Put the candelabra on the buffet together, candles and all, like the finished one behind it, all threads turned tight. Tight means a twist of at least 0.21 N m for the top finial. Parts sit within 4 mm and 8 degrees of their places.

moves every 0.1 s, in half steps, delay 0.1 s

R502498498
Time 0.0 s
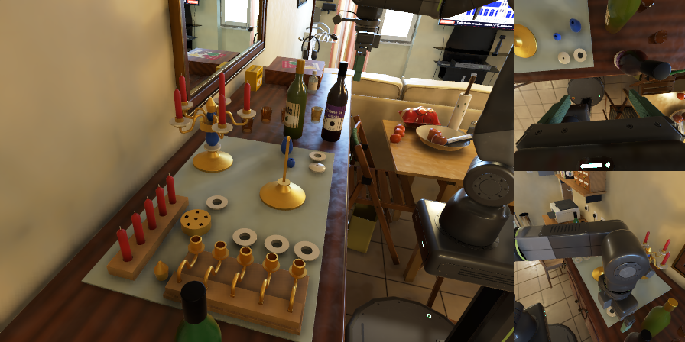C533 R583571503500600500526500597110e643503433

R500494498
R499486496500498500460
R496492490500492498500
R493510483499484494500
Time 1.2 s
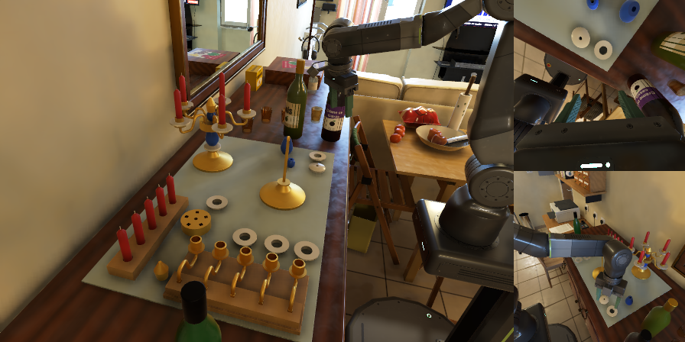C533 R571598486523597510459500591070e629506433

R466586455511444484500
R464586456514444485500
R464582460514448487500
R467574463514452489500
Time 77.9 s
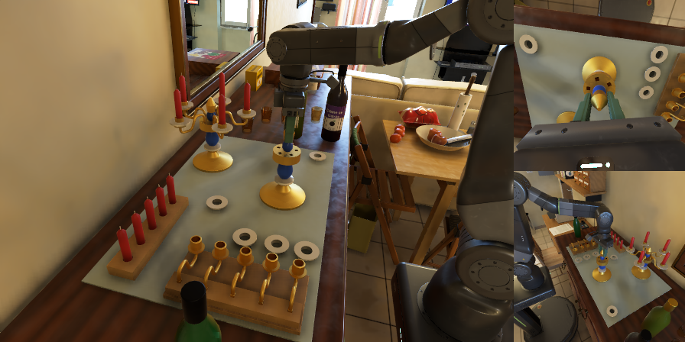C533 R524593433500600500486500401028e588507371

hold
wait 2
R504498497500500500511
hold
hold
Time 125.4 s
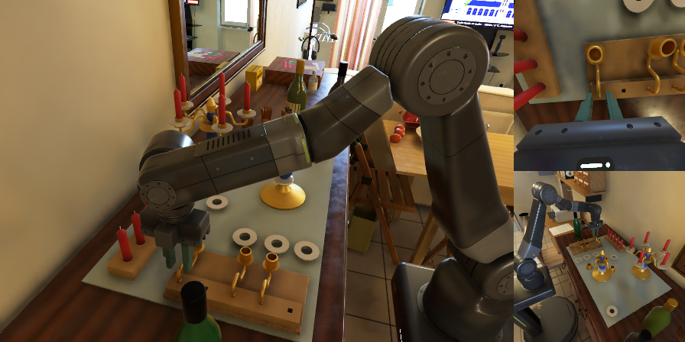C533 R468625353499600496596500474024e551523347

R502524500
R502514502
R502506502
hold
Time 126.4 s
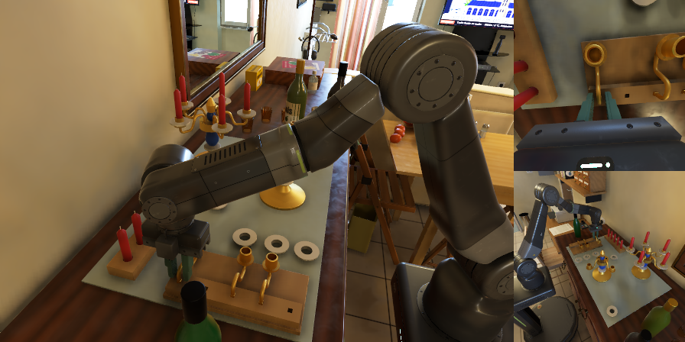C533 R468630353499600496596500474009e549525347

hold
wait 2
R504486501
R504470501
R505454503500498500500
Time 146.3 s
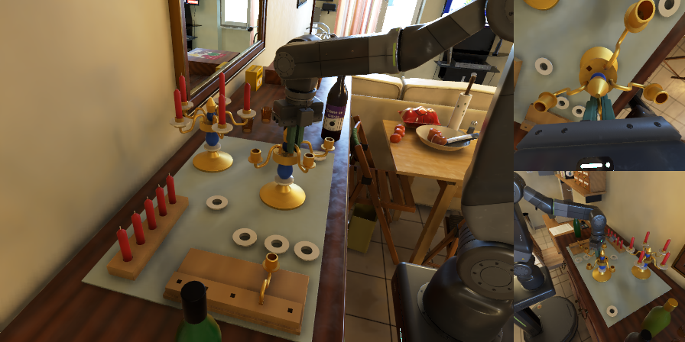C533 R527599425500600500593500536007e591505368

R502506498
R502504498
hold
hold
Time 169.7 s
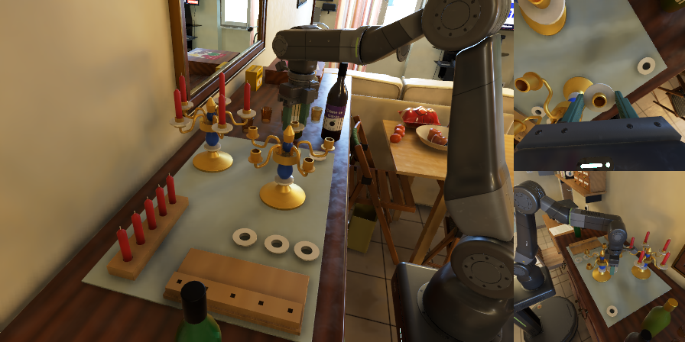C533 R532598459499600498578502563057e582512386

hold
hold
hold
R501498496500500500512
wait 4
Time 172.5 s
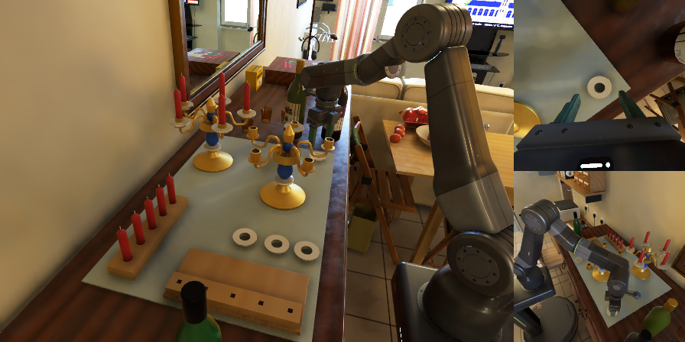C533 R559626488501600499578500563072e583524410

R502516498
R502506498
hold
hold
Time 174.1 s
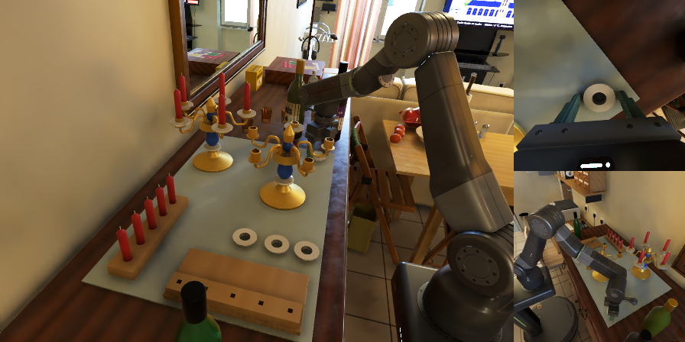C533 R559639488500600500578500563072e581528414

R502498498502500500482
hold
R502498498500500500500
hold
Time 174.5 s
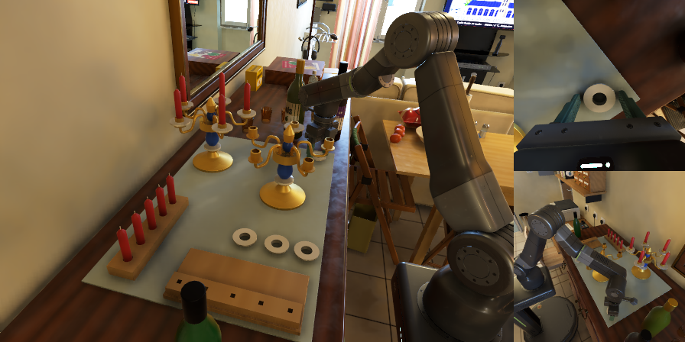C533 R559639488500600501578500563071e581528414

hold
hold
R502486498
R501468496
R501442494
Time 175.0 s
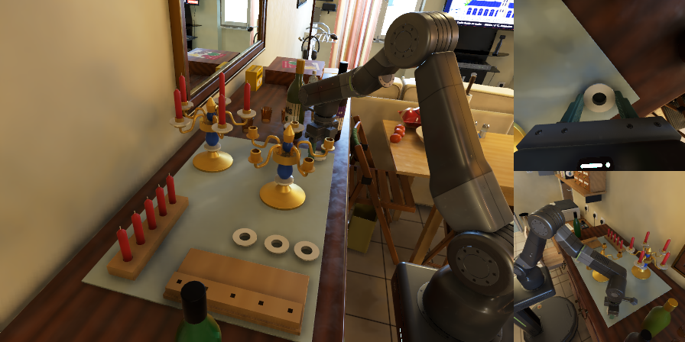C533 R559638488500600500578500563057e582527414

R498418488
R496400474
R491390461
R484390446
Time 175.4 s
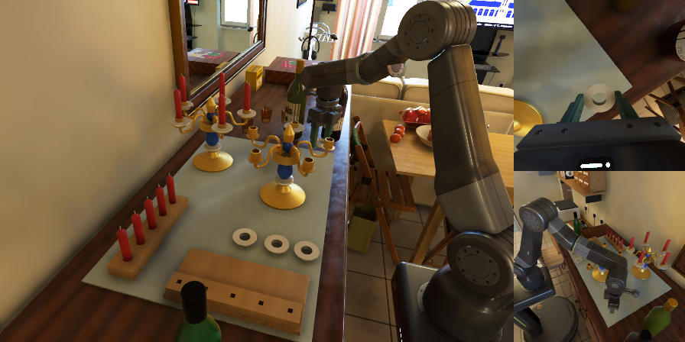C533 R558622485500600500578500563057e585521406

R480396434500500500500
R478406421
R476416411
R473428403500500502500
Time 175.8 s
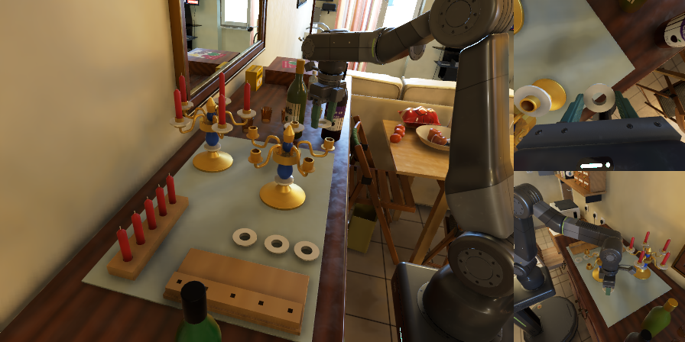C533 R554599472500600501578500563057e590512390

R470440398502500502500
R468454388
R467468384
R467484382500500500500
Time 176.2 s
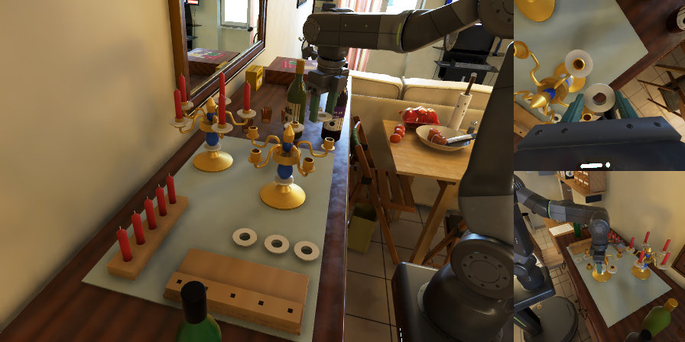C533 R547586450499600503578499563057e597505373

R467494382
R465500382500500502500
R466504388
R474506407
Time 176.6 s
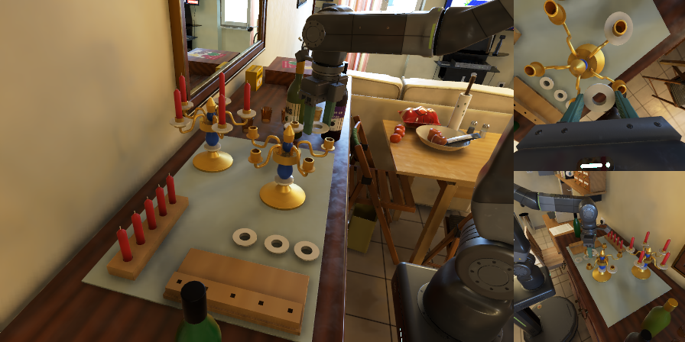C533 R540584424499600504578498562057e604502360

R479510428
R486520456
R492526477500500500500
R496522490
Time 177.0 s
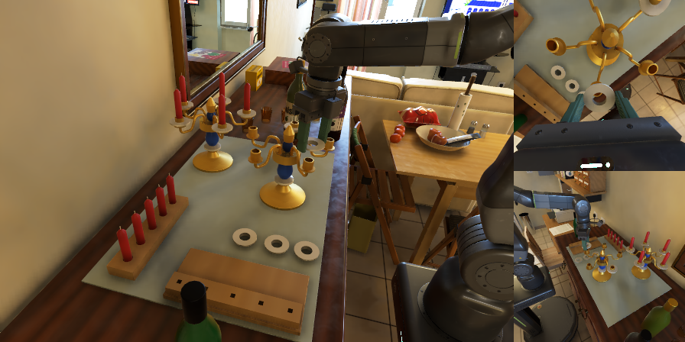C533 R535587408499600504578499562057e608502356

R499514496
hold
hold
hold
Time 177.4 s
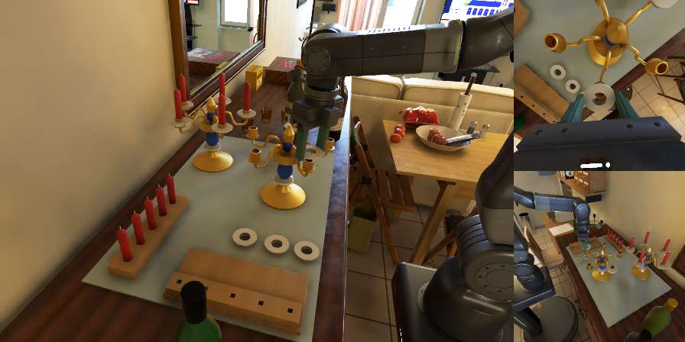C533 R534590407499600504578499562057e607502356

hold
hold
R500500502
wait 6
R502502498
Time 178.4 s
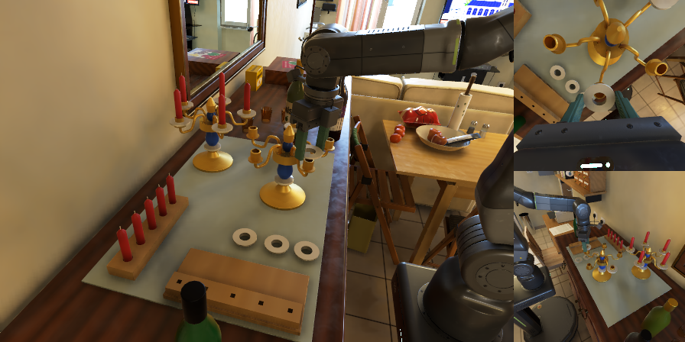C533 R534590408499600504578499562057e607502356

R502506498
R502508498
R502508500
R502510500
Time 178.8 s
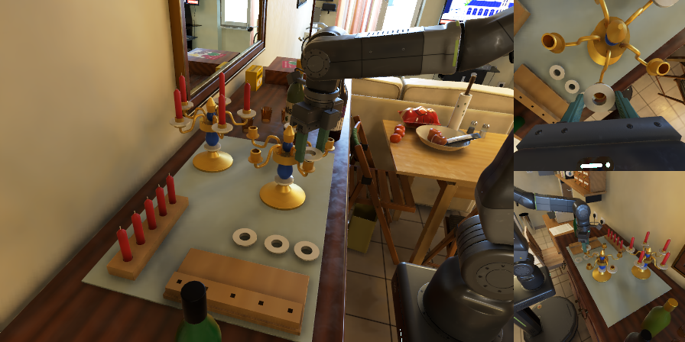C533 R534591407499600504578499562057e607502356

R502510500
R500510500
R500508500
R500508500
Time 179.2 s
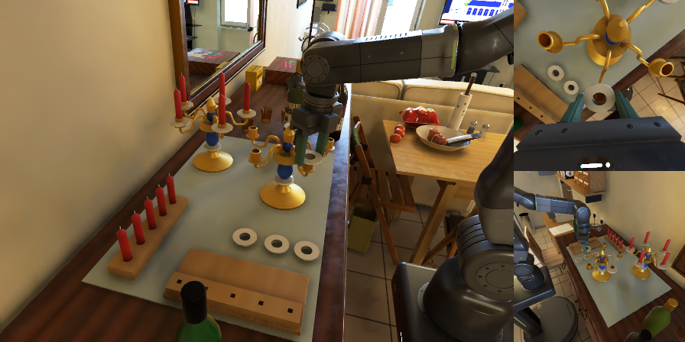C533 R534593408499600504578499562057e606502357

R502510500
R502510500
R500510500
R500510500
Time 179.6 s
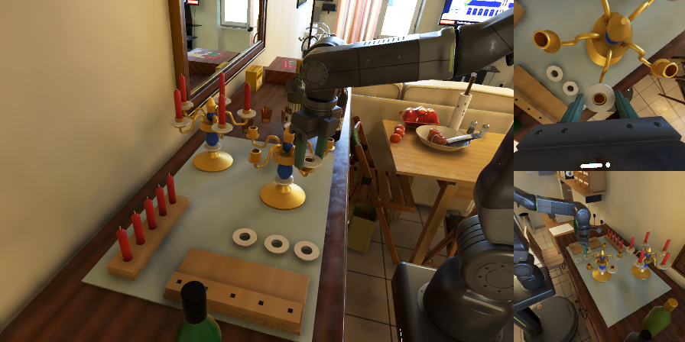C533 R534596408499600504578499562057e605502357

R500510500
R502508500
R502506500
R500504498
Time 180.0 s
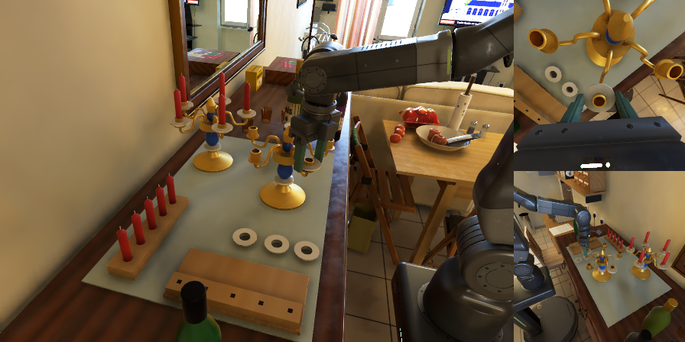C533 R534598408499600504578499562057e605502357

R500502498
hold
hold
R502500500500500500512
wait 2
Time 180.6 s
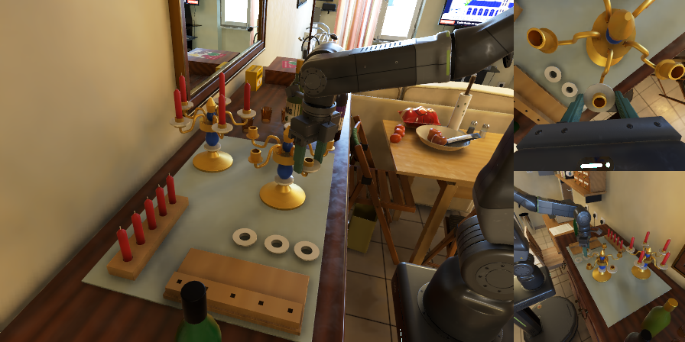C533 R534599408499600504578499562057e604502358

hold
hold
hold
R500492500
R500480498
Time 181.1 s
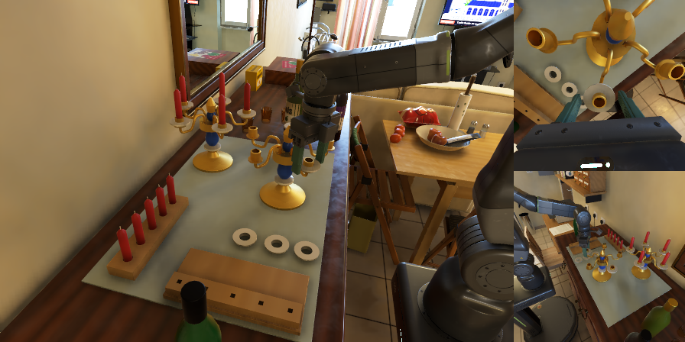C533 R534599408499600504578499562069e604502358

R497464492500500500503
R491448483
R482448469
R469460451498500500500
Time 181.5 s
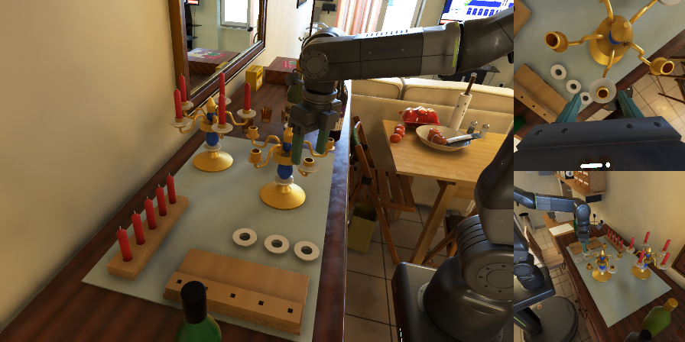C533 R533591406499600504578499562069e607502356

R456480435496500499500
R450498421
R450518425496500499500
R461536440
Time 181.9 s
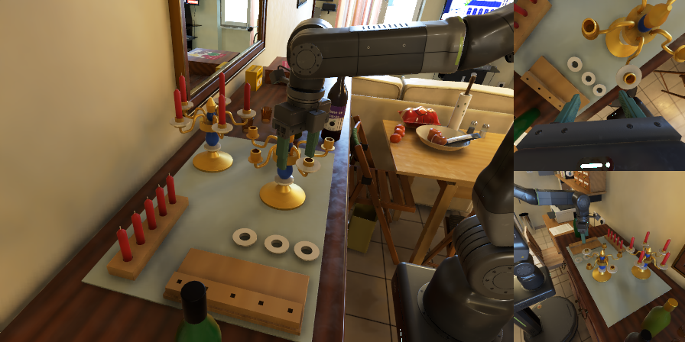C533 R524586393500600502578499562072e605502355

R475560460
R488584478498500500500
R494602491
R497614496
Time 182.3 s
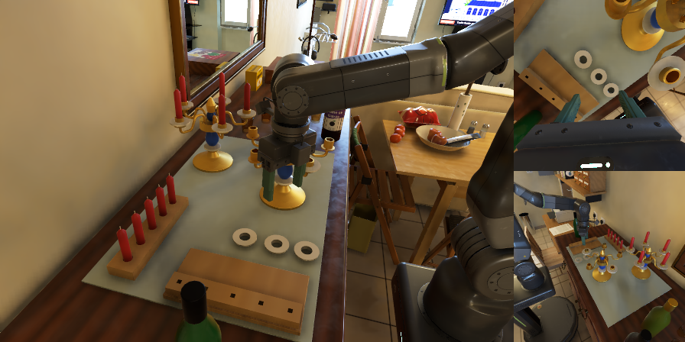C533 R518602383500600500578499562072e597503355

R500612500
R502602500
R504580499
R502556500
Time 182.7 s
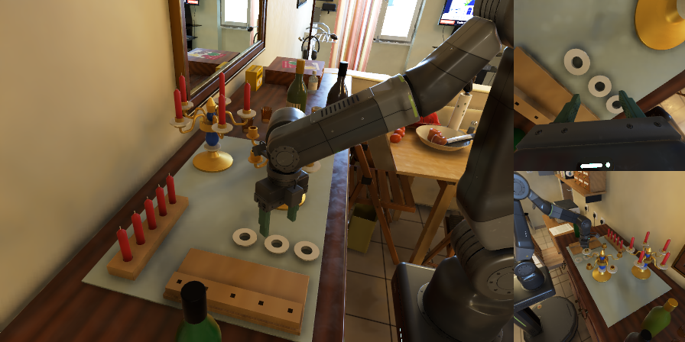C533 R517626383500600500578500562072e584506357

R502534500
R502520500
R502508500
hold
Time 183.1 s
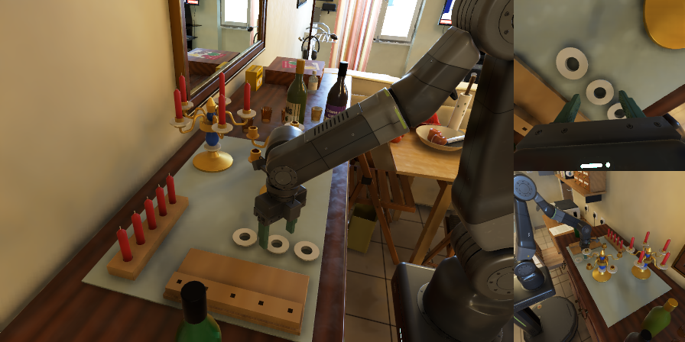C533 R517633383500600500578500562072e578508358

hold
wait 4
R502508500
R502518502500498500500
R502524502
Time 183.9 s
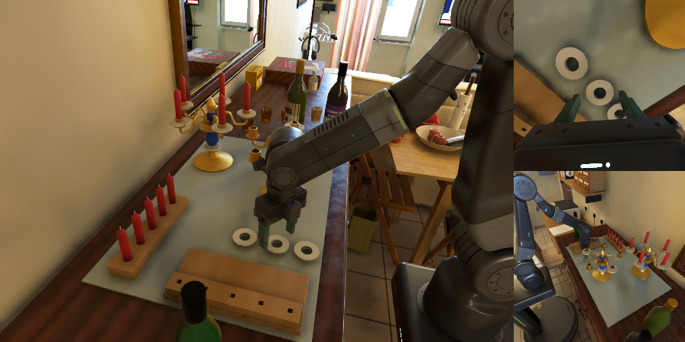C533 R517633383500600500578500562072e577509358

R502524500
R502518500
R502508500
R502502500
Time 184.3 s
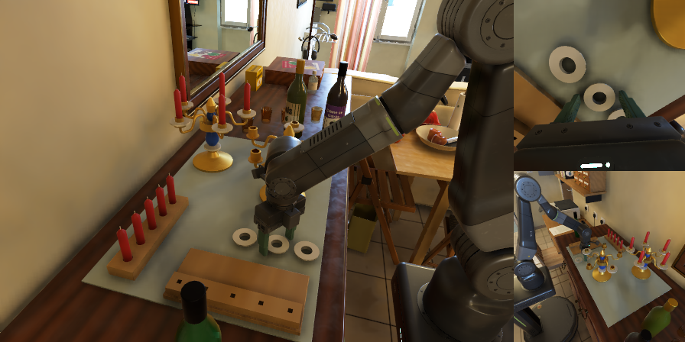C533 R517638383500600500578500563072e573510359

hold
R502500500500500500482
hold
hold
hold
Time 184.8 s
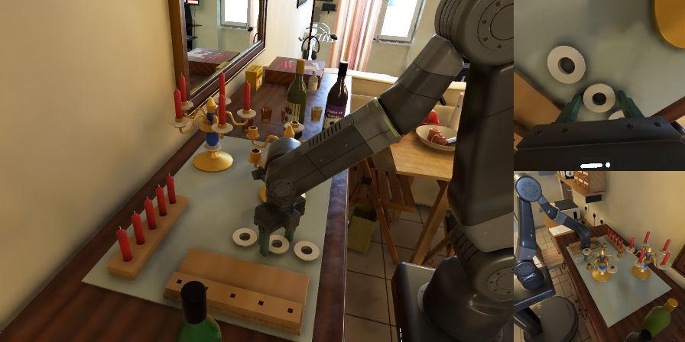C533 R518639383500600500578500563058e573510359

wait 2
R502484500
R502466500
R502442500
R502418500
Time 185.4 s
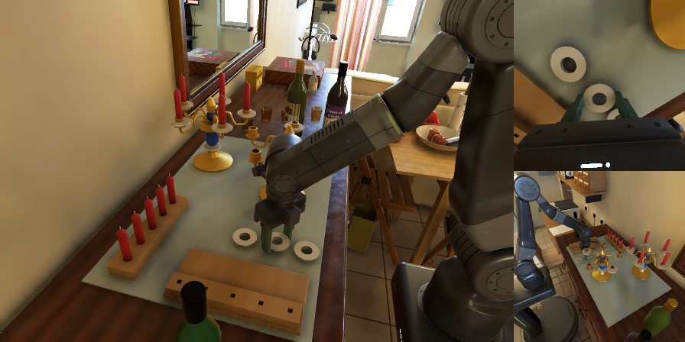C533 R518636383500600500578500563057e576509358

R502396500
R502382500
R502376500
R504376501
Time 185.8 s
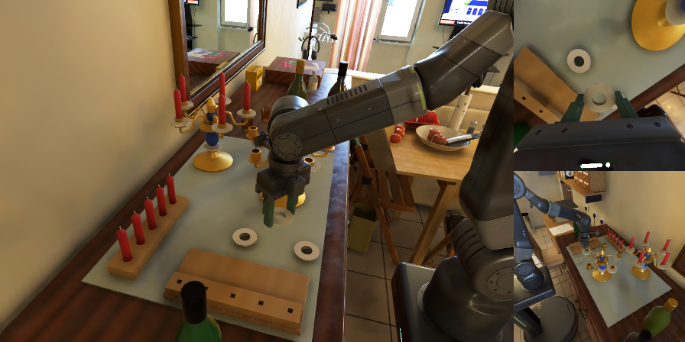C533 R518614383500600500578500563057e590504356

R510384512
R517398526
R528422544
R539444558500500500500
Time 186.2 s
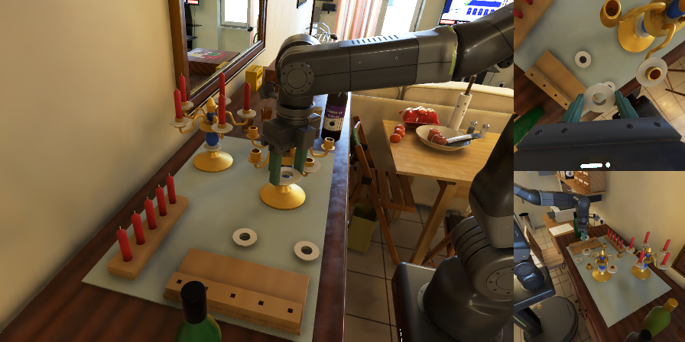C533 R520589386500600500578500563057e602502355

R550470579500500502500
R561490595
R569504602
R569510604500502502500
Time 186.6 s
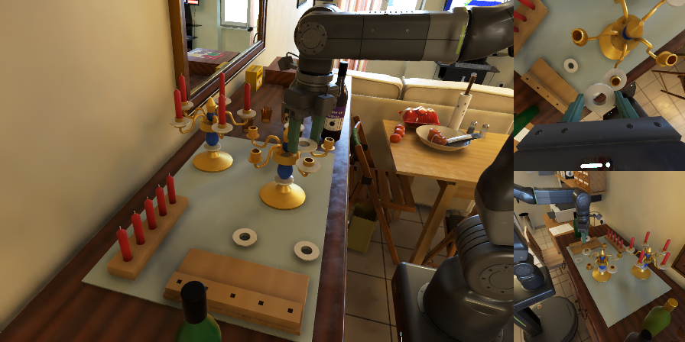C533 R528581399499600500578501563057e608502356

R567514602
R564514598
R553514584502500500500
R542514566
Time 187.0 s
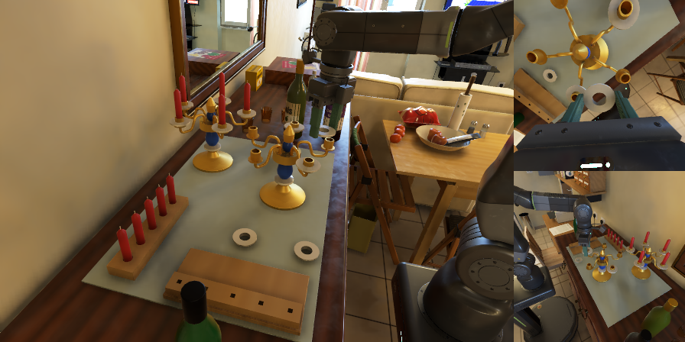C533 R545584424497600499578503562057e607502359

R527522540
R514528520
R505522507
R502514502
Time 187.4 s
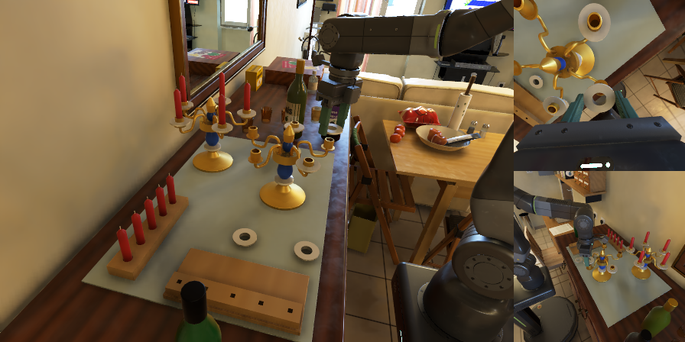C533 R551588434497600500578502562057e605502363

hold
hold
hold
hold
hold
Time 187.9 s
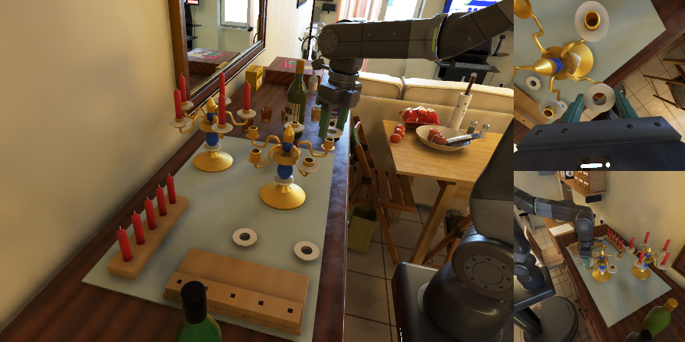C533 R552590434497600500578502562057e605502363

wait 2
R502502498500500502500
R502506498
R500508498
R500508498
R500510498
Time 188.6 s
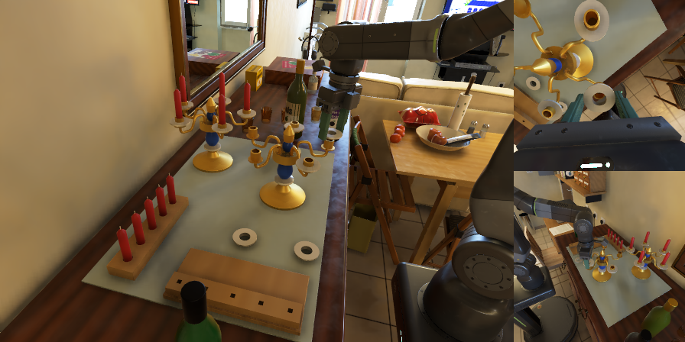C533 R552591434497600500578503562057e605502363

R502510498
R500510500
R500508500
R500510498
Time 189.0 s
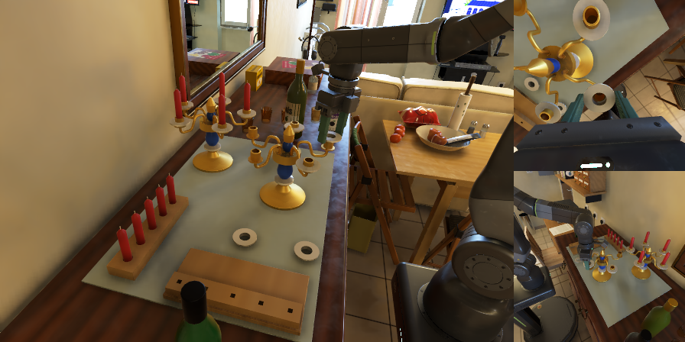C533 R552594434497600500578503562057e604502364

R500510498
R500508498
R500508498
R502510498
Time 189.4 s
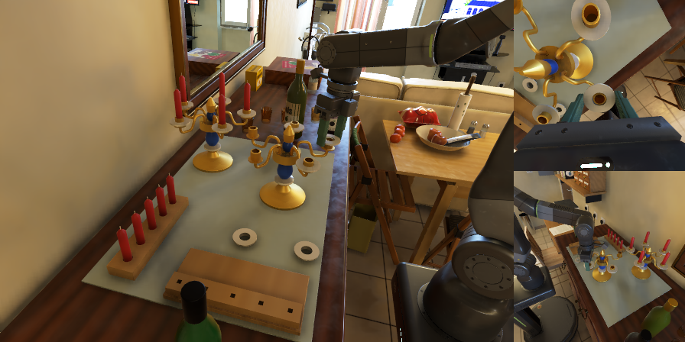C533 R551596434497600500578503562057e603503364

R502510498
R500508498
R500506498
R500504498
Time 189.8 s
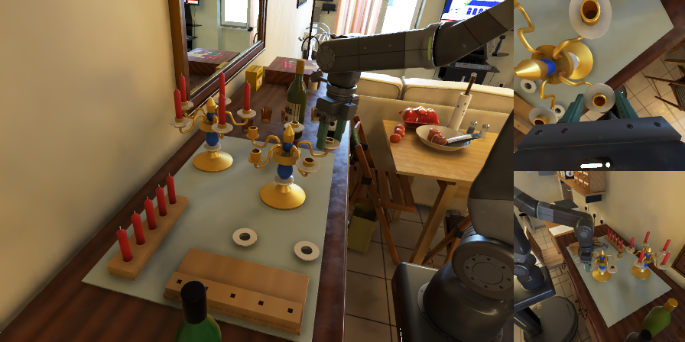C533 R551598434497600500578503562057e603503365

hold
hold
hold
R500500500500498502512
hold
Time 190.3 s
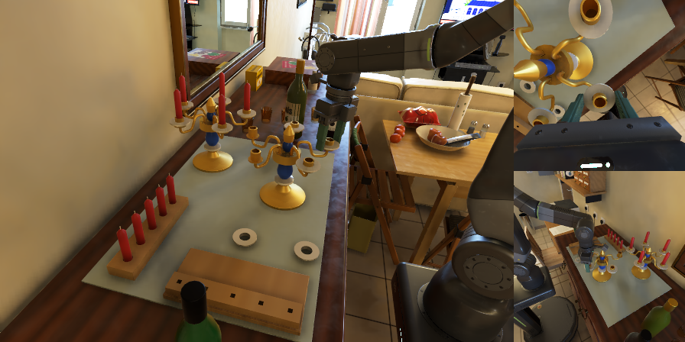C533 R551599434497600500578503562057e603503365

hold
hold
R502492498
R502480498
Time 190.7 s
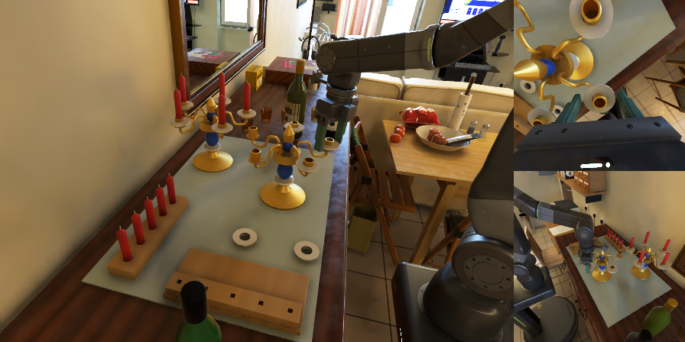C533 R551599434496600500578503563069e603503365

R499466492500502500500
R497450482500506500500
R492448467500510498503
R487458449500516498500
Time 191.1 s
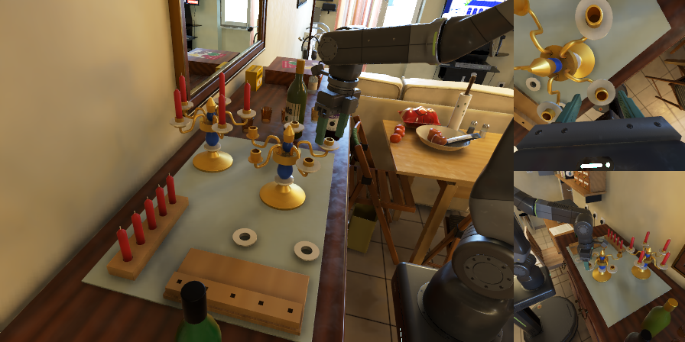C533 R551592433496600500579503562069e605502362

R479474428500524498500
R474486407500530498500
R469502394500532498500
R469518390500534498500
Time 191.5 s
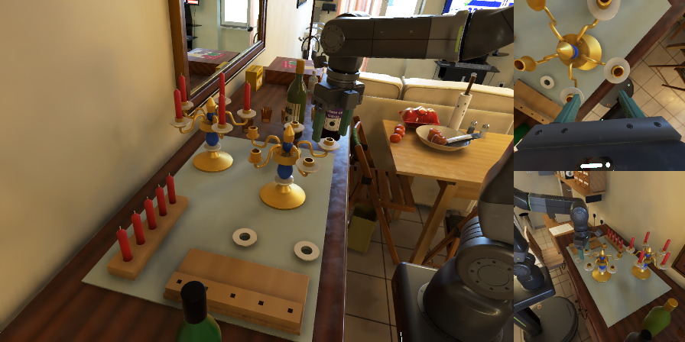C533 R546585418498600501588502547072e611501355

R472540397498534498500
R474560407498530500500
R475576417498526500500
R479588427498524500500
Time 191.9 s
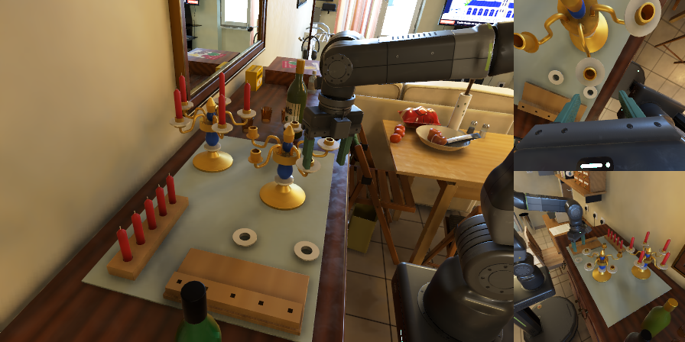C533 R540593396499600501597500524072e615501353

R481598436498520500500
R485604448498516500500
R489602461498512500500
R494592475498508500500
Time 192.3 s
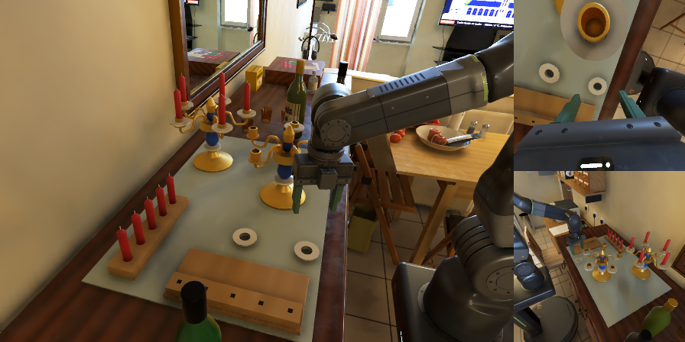C533 R536611383500600501599500510072e606502354

R498572486498504500500
R499552494
R502532500
R502518500
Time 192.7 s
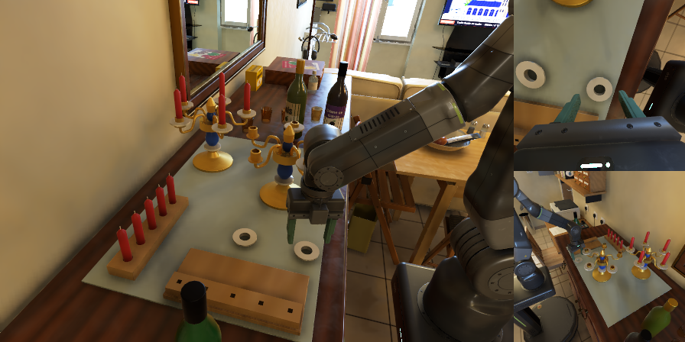C533 R534629378500600500600500505072e593504355

hold
R502502500
hold
hold
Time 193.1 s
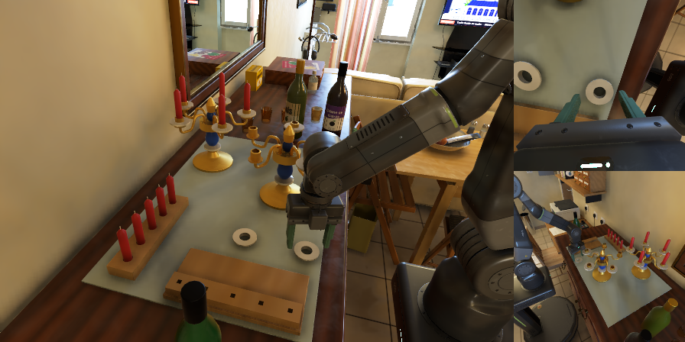C533 R534633378500600500600500505072e591504355

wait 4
R500508500500502500500
R500518502
R500524502
R502524500
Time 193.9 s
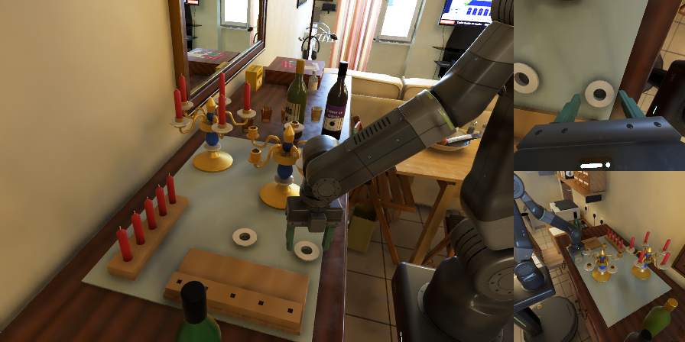C533 R534635379500600500600500504072e589505356

R502518500
R502510500
hold
hold
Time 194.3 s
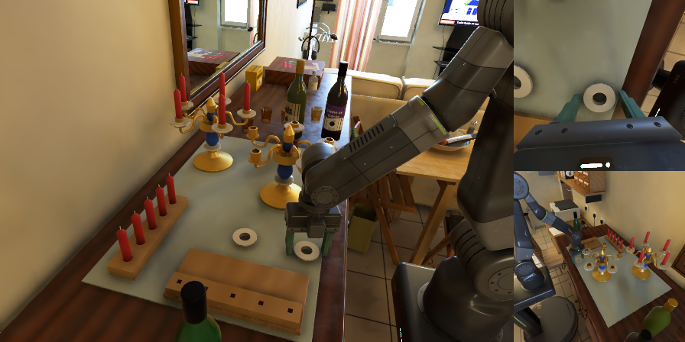C533 R534639379500600500600500504072e585506356

R500498500500500500482
hold
hold
R502500500
hold
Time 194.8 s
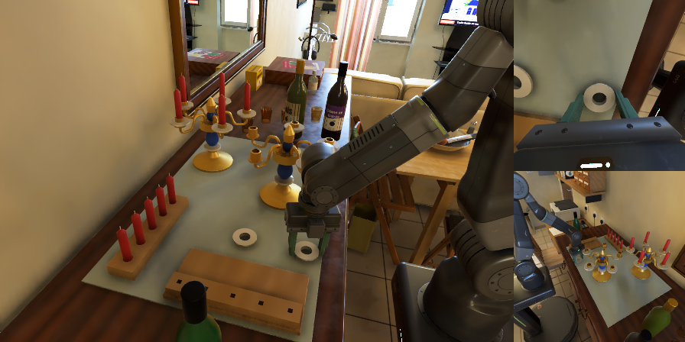C533 R534639379500600500600500504057e585506356

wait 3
R502486500
R502468500
R500442500
R500418500
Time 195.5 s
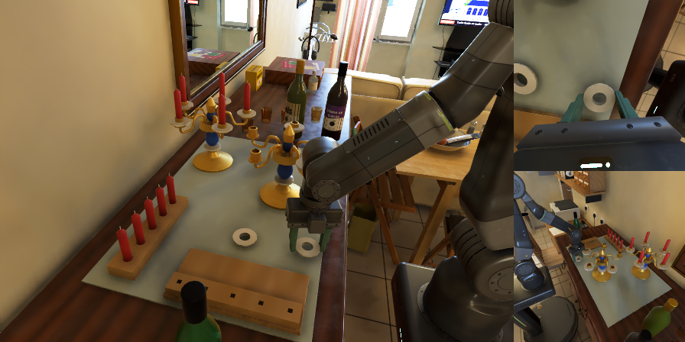C533 R534634379500600500600500504057e588505356

R499396504
R492382514
R477384528
R461392543502500498500
